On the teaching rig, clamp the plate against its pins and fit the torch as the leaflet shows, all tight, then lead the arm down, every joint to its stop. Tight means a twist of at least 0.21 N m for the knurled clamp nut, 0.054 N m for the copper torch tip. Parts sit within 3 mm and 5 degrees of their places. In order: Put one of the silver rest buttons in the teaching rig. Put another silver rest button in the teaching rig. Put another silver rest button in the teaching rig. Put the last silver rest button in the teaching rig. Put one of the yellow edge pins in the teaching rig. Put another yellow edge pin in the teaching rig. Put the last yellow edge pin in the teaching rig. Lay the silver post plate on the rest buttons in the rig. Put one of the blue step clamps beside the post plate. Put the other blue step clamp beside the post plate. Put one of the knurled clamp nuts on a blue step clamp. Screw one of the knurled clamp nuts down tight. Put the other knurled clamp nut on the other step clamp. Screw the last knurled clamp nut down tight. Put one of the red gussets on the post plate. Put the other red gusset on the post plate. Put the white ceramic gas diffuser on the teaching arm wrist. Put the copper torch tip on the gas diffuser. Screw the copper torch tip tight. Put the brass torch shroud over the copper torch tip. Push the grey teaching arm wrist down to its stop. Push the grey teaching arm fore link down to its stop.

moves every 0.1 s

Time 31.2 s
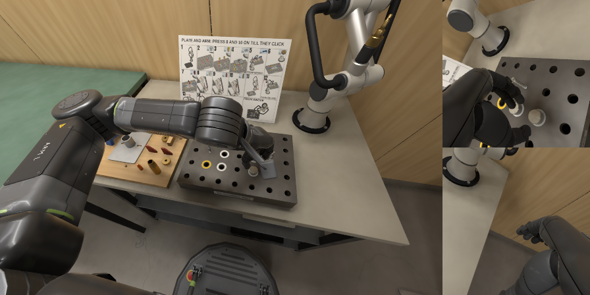C553 R613562271500600500537500593096t515488623i521606624m504606625r487607622l472604602e619528172 L514593306498600501420498440033t515478624i524430625m506429625r490458558l478459554e419557312 E512544

L445486536500493500500i499498500r500502506l500500503
L440494539500492500500r500501505l500500503
L440498539500491500500l500500502e446497470
L440499539500491500500r500500502e450496467
L441499538500492500500e457497467
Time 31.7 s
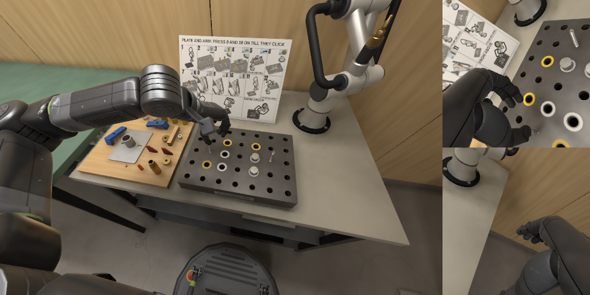C553 R613562271500600500537500593096t515488623i521606624m504606625r487607622l472604602e619528172 L486589326498600500429499430034t515478625i523428625m506428625r490460565l478460558e392555299 E512544

L440500539500492500500l501500501e462498467
L440500539500492500500
L440499540500492500500l501501501
L440499539500492500500
L441499539500492499500
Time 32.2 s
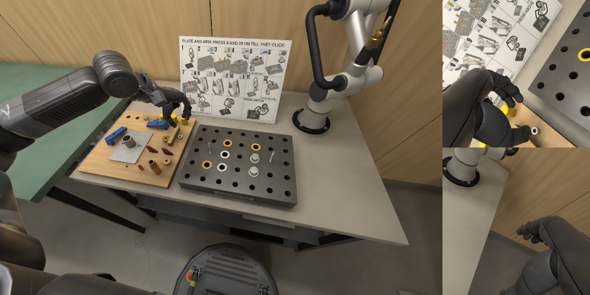C553 R613562271500600500537500593096t515488623i521606624m504606625r487607622l472604602e619528172 L455590346498600499439498421034t515478625i523428625m506428625r490460566l479461559e377554284 E512544

L441499539500491500500
L440500539500491500500
L440499539501491500500
L441500539501492500500e498496498
L443506538501492500500
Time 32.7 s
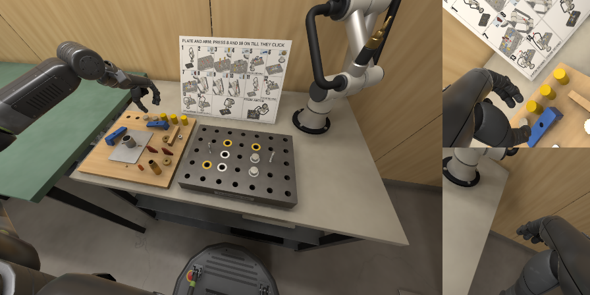C553 R613562271500600500537500593096t515488623i521606624m504606625r487607622l472604602e619528172 L425590366499600499452499412034t515478625i523428625m506428625r490460566l479461559e373554280 E512544

L447514535501492500500
L464527523
L484535510
L496532502500499501500
L500521500
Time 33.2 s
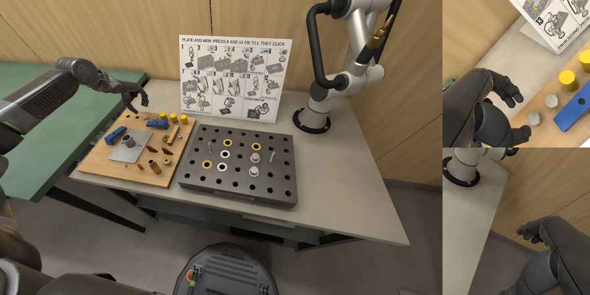C554 R613562271500600500537500593096t515488623i521606624m504606625r487607622l472604602e619528172 L410602375499600499458499409034t515478625i523428625m506428625r490460566l479461559e374557281 E512544

L501510499
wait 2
L500499500
hold
L500501500
L501505499500501499500
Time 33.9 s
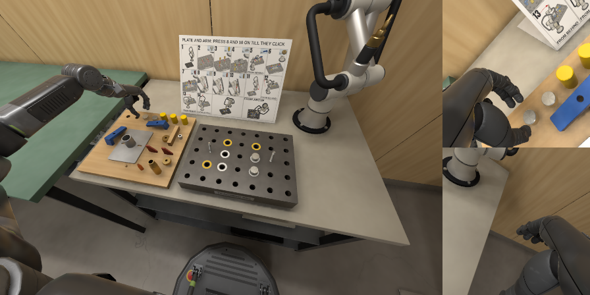C553 R613562271500600500537500593096t515488623i521606624m504606625r487607622l472604602e619528172 L410605376499600499459499409034t515478625i523428625m506428625r490460566l479461559e374558281 E512544

L502511499
L501516499
L501517500
L500512500
L501506500
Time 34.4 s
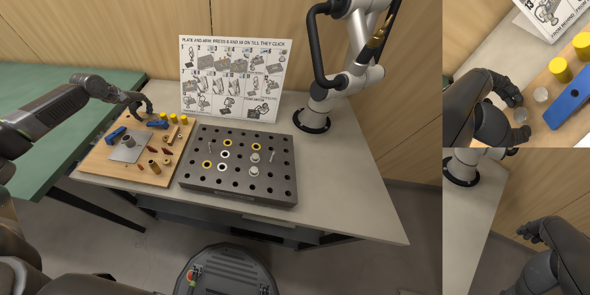C554 R613562271500600500537500593096t515488623i521606624m504606625r487607622l472604602e619528172 L410612375500600499458499409034t515478625i523428625m506428625r490460566l479461559e375560281 E512544

hold
hold
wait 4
L501499499
hold
hold
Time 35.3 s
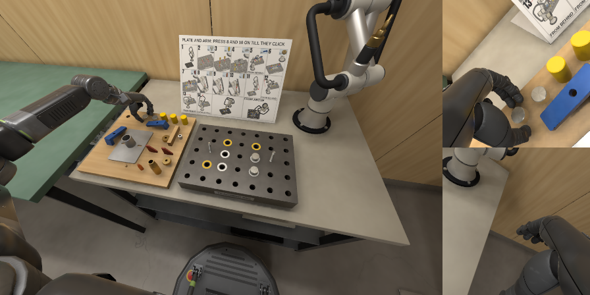C553 R613562271500600500537500593096t515488623i521606624m504606625r487607622l472604602e619528172 L411613375500600499458499409034t515478625i523428625m506428625r490460566l479461559e375560281 E512544

L500499500
hold
Lt500495500i500504500m500504500
hold
Lt500495500i500504500m500504500
Lt500495500i500504500m500504500
Lt500495500i500504500m500504500
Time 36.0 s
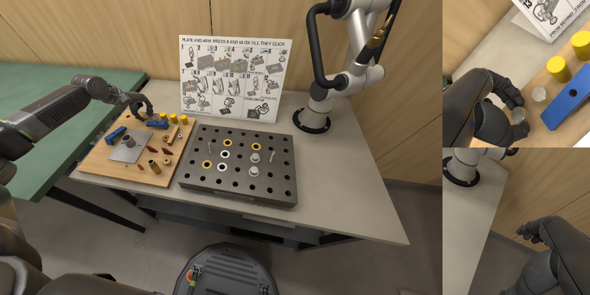C553 R613562271500600500537500593096t515488623i521606624m504606625r487607622l472604602e619528172 L411613375500600499458499409023t515472625i523434625m506434625r490460566l479461559e375560281 E512544

Lt500495500i500504500m500504500
Lt500501499i500504500m500504500
Li500504500m500499500
Lt500495499i500501500m500501500
Lt501486497i500502499m500503498r500500498l500500498
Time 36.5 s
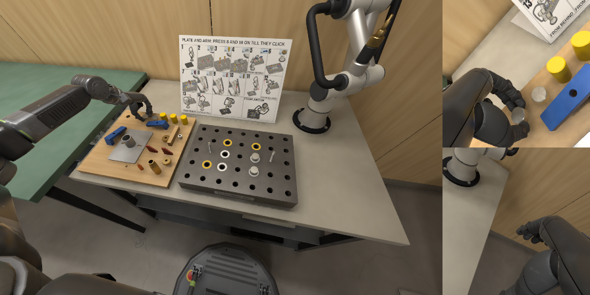C553 R613562271500600500537500593096t515488623i521606624m504606625r487607622l472604602e619528172 L411613375500600499458499409021t515472624i524438625m506435625r490460566l479461559e375560281 E512544

Lt501483496i499503498m500506498r500500497
Lt501488497m500505498l501500497
L500496500t501488497i499505499m500506498r500500497
L500492500t501487497r500500497l501499497
L500482500
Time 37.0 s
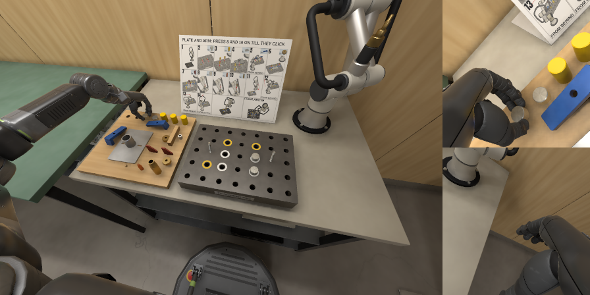C554 R613562271500600500537500593096t515488623i521606624m504606625r487607622l472604602e619528172 L411611375500600499458499409017t516469624i524437625m506435625r490460561l479460555e375560281 E512544

L500470500i499506498m500507497r500500497l500500498
L502456499501500500500t501486496i499507498m500508497l500500498
L505444497t501484495m500509497r500499497l500500498e499483501
L517446489500503500500t501483494i499507497l500499498e499484500
L535458477500506500500m499509496e498488498
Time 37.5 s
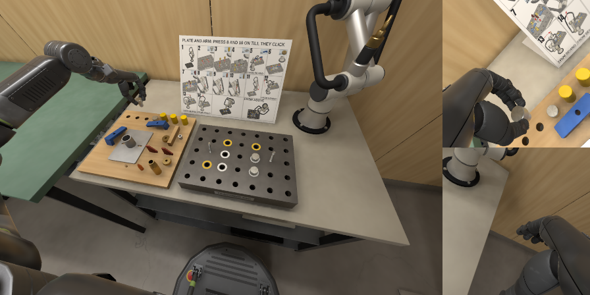C553 R613562271500600500537500593096t515488623i521606624m504606625r487607622l472604602e619528172 L413591374500600500457500410017t516468624i524437625m507435625r490459558l479460552e374554281 E512544

L550477468499509500500r499499499l500499499e498495497
L556489464500510500500e499497499
L559497462500511500500
L560500461499511500500i499507498r500499499l500499499
L560499462499511499500
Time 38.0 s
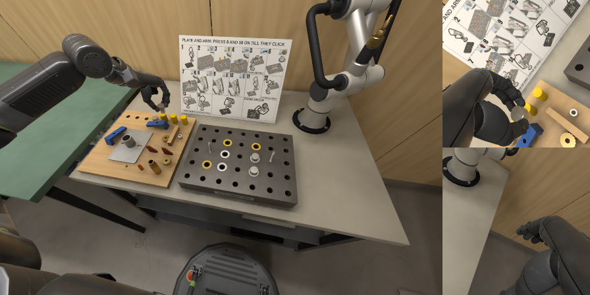C553 R613562271500600500537500593096t515488623i521606624m504606625r487607622l472604602e619528172 L444585354499600500441500419016t516468624i524437625m506436625r490458556l478458551e374552281 E512544

L559499462499511499500
L560499461500511499500e515500518
L559499462500510500500e519499522
L560499462500510500500e524500526
L560500462499511500500e530501529
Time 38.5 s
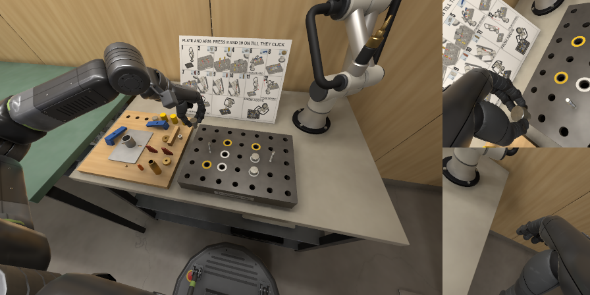C553 R613562271500600500537500593096t515488623i521606624m504606625r487607622l472604602e619528172 L474585335500600500427500432016t516468624i524437625m506435625r490458556l478458551e382553291 E512544

L558503463499511500500e533502529
L555508465500510500500e536505528
L543519471500508499500e528510520
L524529483
L508531493
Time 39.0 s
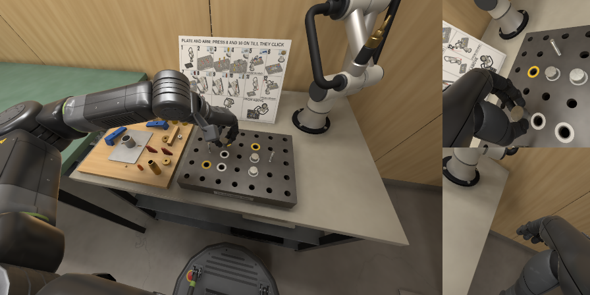C553 R613562271500600500537500593096t515488623i521606624m504606625r487607622l472604602e619528172 L495594321500600500419500442016t516468624i524437625m506435625r490458556l478458551e397557303 E512544

L501524498
L499514499500501500500
L499505500t500484495r500499500
hold
hold
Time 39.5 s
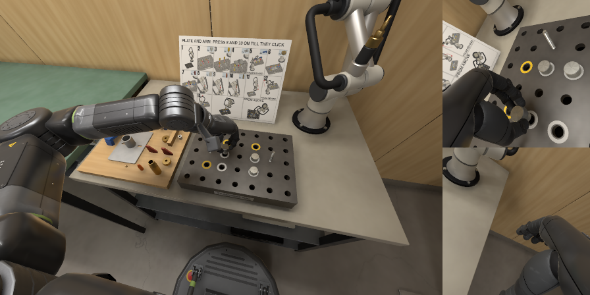C553 R613562271500600500537500593096t515488623i521606624m504606625r487607622l472604602e619528172 L496599321500600500418500442016t515468624i524437625m506435625r490457556l478458551e397560302 E512544

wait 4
L498499500
hold
hold
hold
L499503499
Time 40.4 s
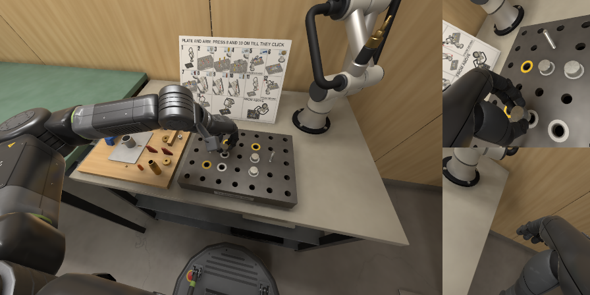C553 R613562271500600500537500593096t515488623i521606624m504606625r487607622l472604602e619528172 L495599321500600500418500442016t515468624i524437625m506435625r490457556l478458551e397560302 E512544

L499506498501500501500
L499506499
L499504499
L499504500
L499505500
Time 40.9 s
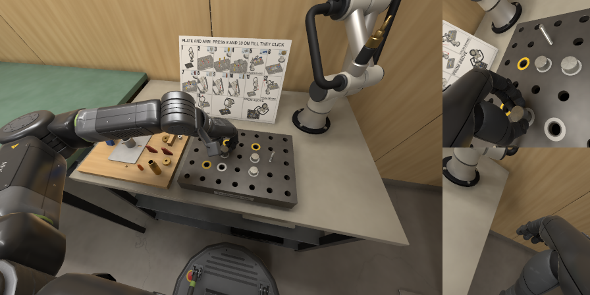C553 R613562271500600500537500593096t515488623i521606624m504606625r487607622l472604602e619528172 L495602321499600501418499442016t515468624i524437625m506435625r490457556l478458551e397562302 E512544

L499507500
L499508500
L499507499
L499506500
hold
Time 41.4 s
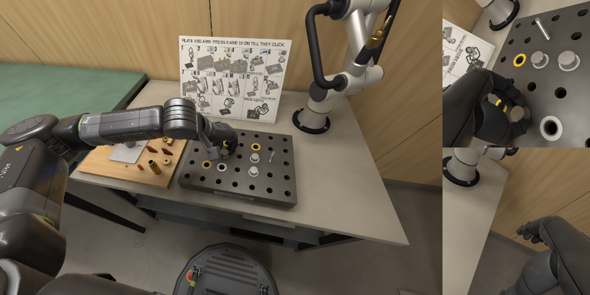C553 R613562271500600500537500593096t515488623i521606624m504606625r487607622l472604602e619528172 L495606321499600501418499443016t515468624i524437625m506436625r490457556l478458551e397564301 E512544

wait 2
L499500500t500488497i499506499m500507498
L499499500t500496499i500502500m500502499
L499498500t500501500i500499500m500499500
L499496500t500501500i500498500m500499500
L499492500t500501500i500498500m500498500
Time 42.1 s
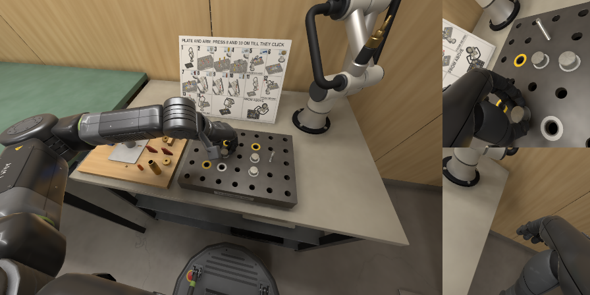C553 R613562271500600500537500593096t515488623i521606624m504606625r487607622l472604602e619528172 L495606321499600500418499442020t515470625i524436625m506434625r490457556l478458551e397564301 E512544

L499486500t500502500i500498500m500498500
L498476500500499500500t500507500i500494500m500495500r500501501l500501501
L495468502500497500500t500507500r500502504
L481467513499487500500l501502505e491480497
L465473525498476499500r500501507l501501503e481482489
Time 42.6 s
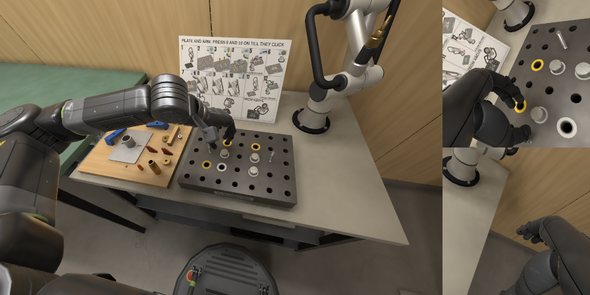C553 R613562271500600500537500593096t515488623i521606624m504606625r487607622l472604602e619528172 L490593324499600500426499433033t515477625i524430625m506429625r490459560l478460554e396558302 E512544

L452484534498467499500m501500500l501501506
L447493536497464499500i499499500r500500504
L445499538497463500500r500500502l500501504
L446500538497463500500r500500502l500500502
L446500539498463500500l500500501
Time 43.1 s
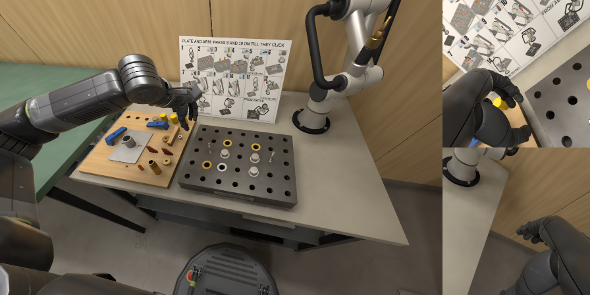C553 R613562271500600500537500593096t515488623i521606624m504606625r487607622l472604602e619528172 L464590343502600495480495402034t515477625i523429625m507429625r490460566l479461559e385555294 E512544

L446499538498463499500e492495493
L445500538498462499500e494495495
L446499537499462499500
L445500538499462499500
L447501537499464498500
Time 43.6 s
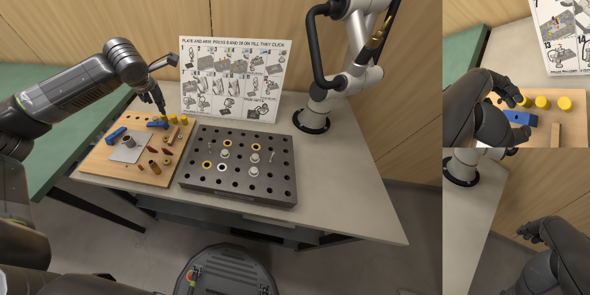C553 R613562271500600500537500593096t515488623i521606624m504606625r487607622l472604602e619528172 L437590362509599495544492410034t515477625i523428625m507429625r490459566l479461559e383553292 E512544

L448508536499465498500
L453517533499467499500
L469528521499478500500e507506506
L486534510500490500500
L497529502501497500500
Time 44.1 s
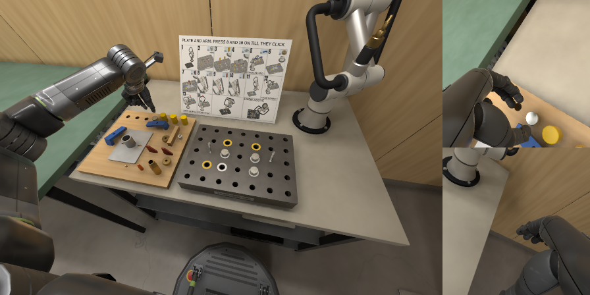C553 R613562271500600500537500593096t515488623i521606624m504606625r487607622l472604602e619528172 L421602373513599497574489434034t515477625i523428625m507429625r490459566l479461559e386556294 E512544

L500520500
L500509499
L500503499
hold
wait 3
L501499499
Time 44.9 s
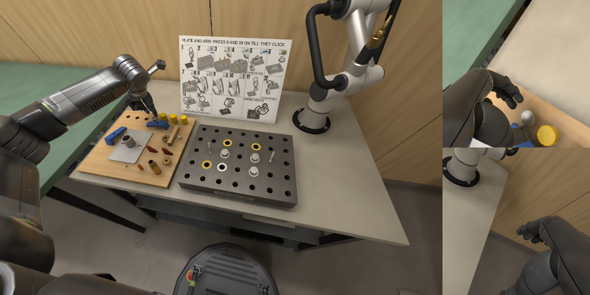C553 R613562271500600500537500593096t515488623i521606624m504606625r487607622l472604602e619528172 L421605373513599498575489434034t515477625i523428625m507429625r490459566l479461559e386558294 E512544

hold
hold
hold
L500503500t500498500m500501500
L500508500t500494499i500502500m500503499r500500499l500500499
L500513499t500499500i500501500m500502500r500501500l501500500
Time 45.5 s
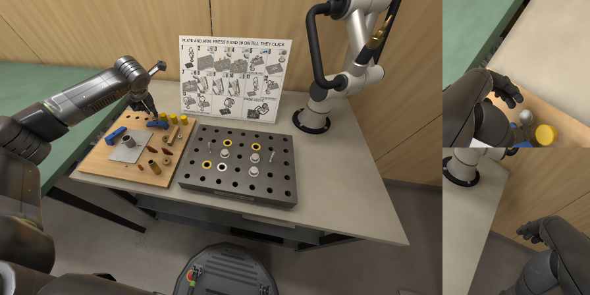C553 R613562271500600500537500593096t515488623i521606624m504606625r487607622l472604602e619528172 L421607374513599498575489434031t515476624i523429625m507430625r490459566l479461559e386559294 E512544

L500516499t500497499
L500513499500501500500t500502500i500501500l500500501
L499507500
L499502500
Lr500499500
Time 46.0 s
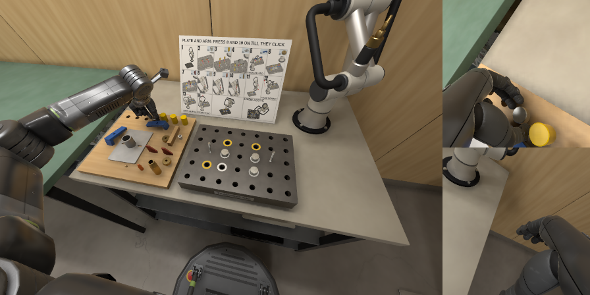C553 R613562271500600500537500593096t515488623i521606624m504606625r487607622l472604602e619528172 L421612373512599498574489434030t515475624i523431625m507431625r490460566l478461560e386561294 E512544

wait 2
Lt500496500i500504500m500505500
hold
Li500504500m500505500
Lt500497500i500504500m500505500
Lt500497500i500504500m500501500
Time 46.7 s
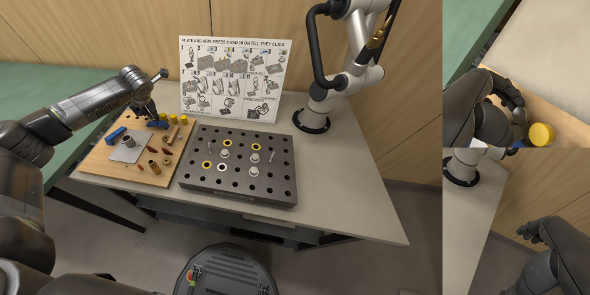C553 R613562271500600500537500593096t515488623i521606624m504606625r487607622l472604602e619528172 L421612373513599498574489434021t515472624i523435625m507436626r490459566l478461560e386561294 E512544

Lt500501500i500504500
L500500499i500502500
Lt500493498i500502499m499505498r500500499l500500499
Lt501487497i499505498m499508497r500500497l501500497
Lt501487497
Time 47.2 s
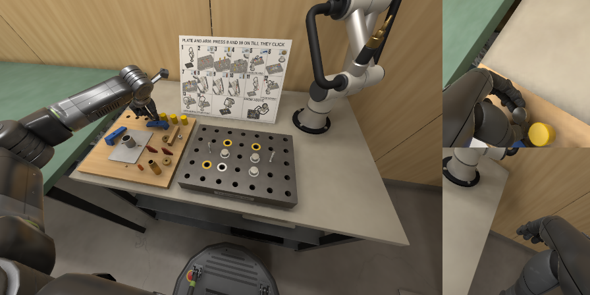C553 R613562271500600500537500593096t515488623i521606624m504606625r487607622l472604602e619528172 L421613373513599498574489434019t515471624i524438625m506437625r490459565l479461559e386561294 E512544

L500496500m500506498r500500497
L500492500r500500497l501500497
L500483500
L500472499t501488497m500507498r500500497
L501458498t501487496i499506498m500507497r500500497l500500498e500484502
